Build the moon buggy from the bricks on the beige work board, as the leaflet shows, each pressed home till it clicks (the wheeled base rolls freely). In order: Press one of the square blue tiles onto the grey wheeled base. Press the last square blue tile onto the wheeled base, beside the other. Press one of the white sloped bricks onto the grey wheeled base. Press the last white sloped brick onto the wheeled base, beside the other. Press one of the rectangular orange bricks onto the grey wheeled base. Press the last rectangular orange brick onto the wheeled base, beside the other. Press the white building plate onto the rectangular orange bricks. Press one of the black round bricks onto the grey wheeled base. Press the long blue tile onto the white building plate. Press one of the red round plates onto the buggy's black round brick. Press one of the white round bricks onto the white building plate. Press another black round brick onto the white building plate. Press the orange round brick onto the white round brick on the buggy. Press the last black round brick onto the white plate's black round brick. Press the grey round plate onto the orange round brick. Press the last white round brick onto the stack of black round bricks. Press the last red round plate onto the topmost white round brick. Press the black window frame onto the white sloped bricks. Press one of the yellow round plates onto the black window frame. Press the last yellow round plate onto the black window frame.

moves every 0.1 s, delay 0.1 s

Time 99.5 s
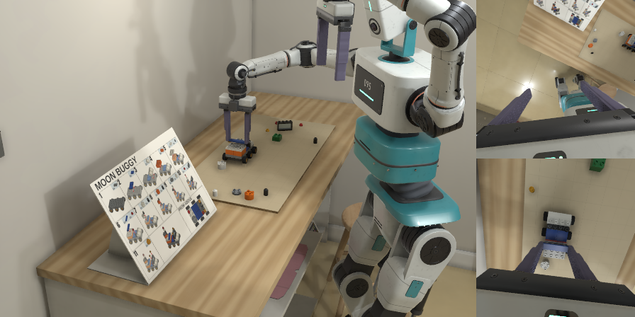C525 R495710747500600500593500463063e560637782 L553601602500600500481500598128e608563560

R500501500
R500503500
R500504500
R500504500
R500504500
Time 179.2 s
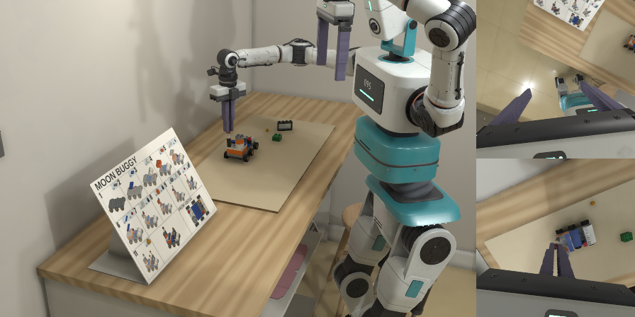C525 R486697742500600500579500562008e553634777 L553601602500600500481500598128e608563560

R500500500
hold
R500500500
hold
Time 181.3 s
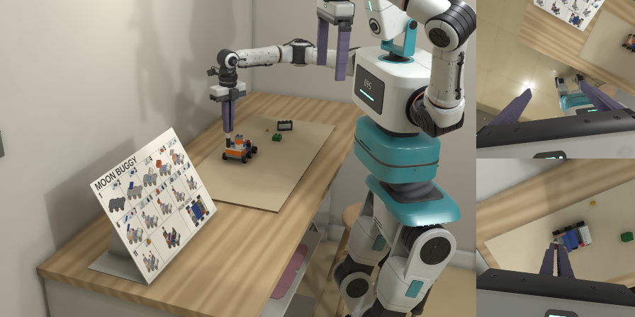C525 R486698742500600500579500562008e552634777 L553601602500600500481500598128e608563560

R500500500
hold
R501499501
R506491504500501500500
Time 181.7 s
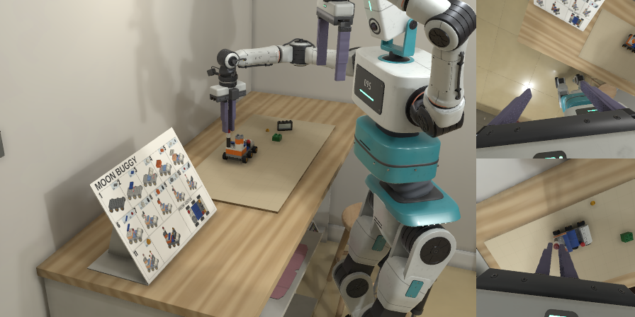C525 R486698742500600500579500562017e553634777 L553601602500600500481500598128e608563560

R513484508500503500540
R526488516500505500540
R538497524499506500537
R546506531499508499500
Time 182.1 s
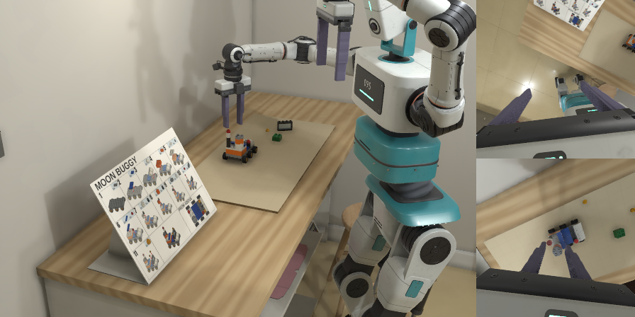C525 R495693748500600500582500557068e564632785 L553601601500600500481500598128e608563560

R550511537500510499500
R550513541500510499500
R548513544500509499500
R544513547500509499500e554487508
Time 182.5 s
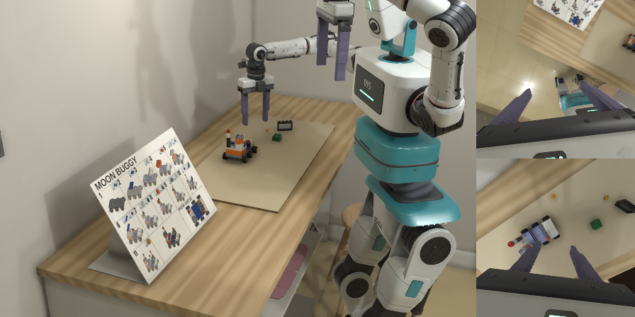C525 R514697762500600500589500546076e583628792 L553601602500600500481500598128e608563560

R539513551500510500500e549489503
R534513554499510500500e543493500
R530513557500510499500
R525514560500510499500
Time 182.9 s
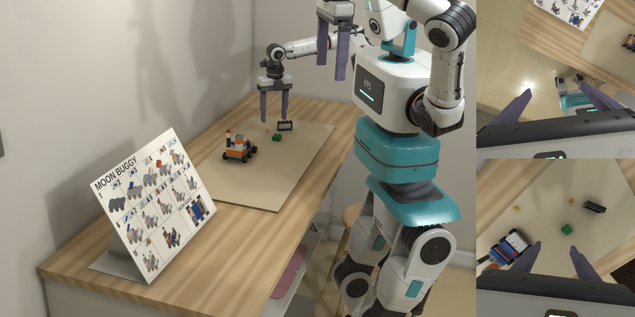C525 R533704788500600499595501531076e608623794 L553601602500600500481500598128e608563560

R522514560500509499500
R518513555501508500500
R514512548501507500500
R509509534501505500500e497505501
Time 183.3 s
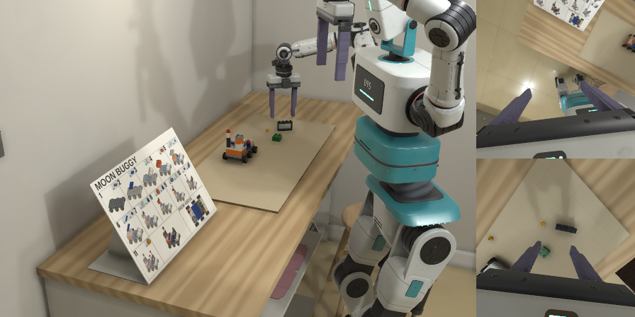C525 R541709811500600499598500519076e611621794 L553601602500600500481500598128e608563560

R505506520501503500500
R502503509501502500500
hold
hold
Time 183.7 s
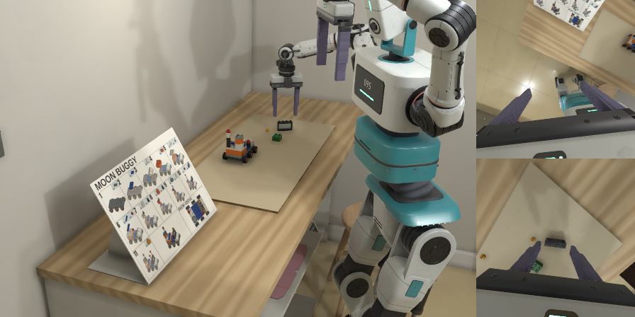C525 R544712821500600499599500513076e611623794 L553601602500600500481500598128e608563560

R500504499
R500508499
R500511498
R500512498
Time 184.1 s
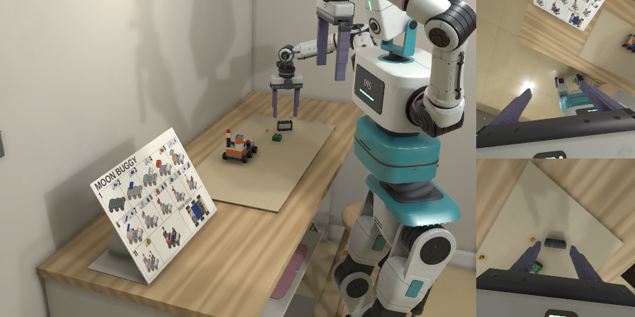C525 R544714821500600499599500513076e610623794 L553601602500600500481500598128e608563560

R499513499
R500514500
R500513500
R500512500
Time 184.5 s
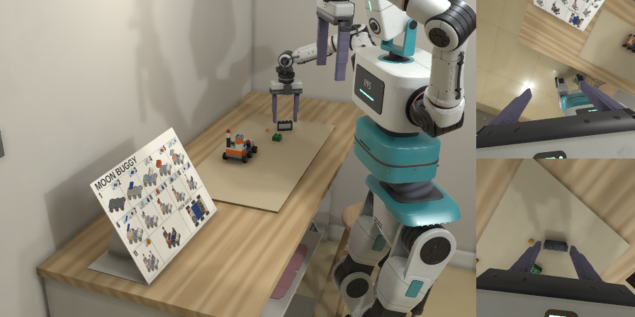C525 R544720820500600499599500513076e608624794 L553601602500600500481500598128e608563560

R500508500
R500505500
hold
hold
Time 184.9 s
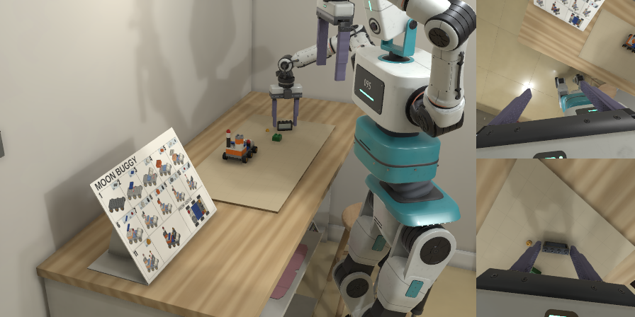C525 R544724820500600499599500513076e607624794 L553601602500600500481500598128e608563560

R500500500500500500493
hold
hold
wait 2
R500500500500500500493
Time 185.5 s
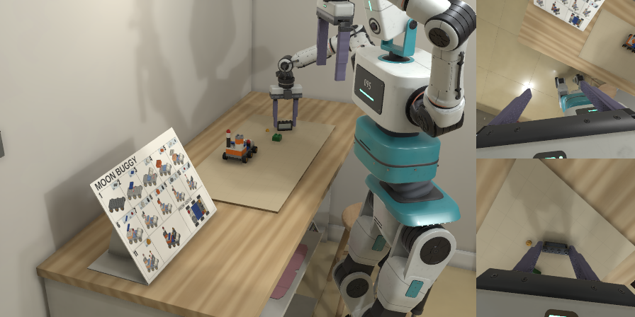C525 R544724820500600499599500513069e607624794 L553601602500600500481500598128e608563560

hold
R500500500500500500493
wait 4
R496493495500501500500
R491484487500503500500
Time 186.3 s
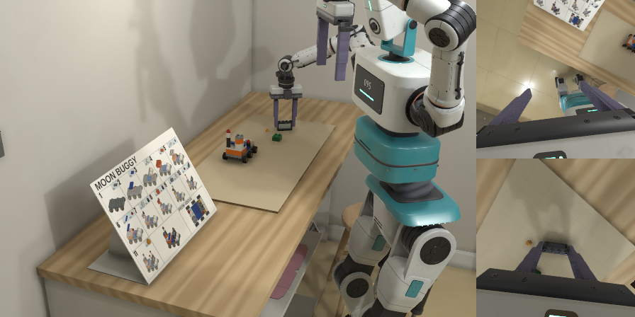C525 R544723820500600499599500513063e607624794 L553601602500600500481500598128e608563560

R483473476500506500500
R474467465500509500500e497501500
R467475456500512499500e486505501
R462487450500514499500e474506501
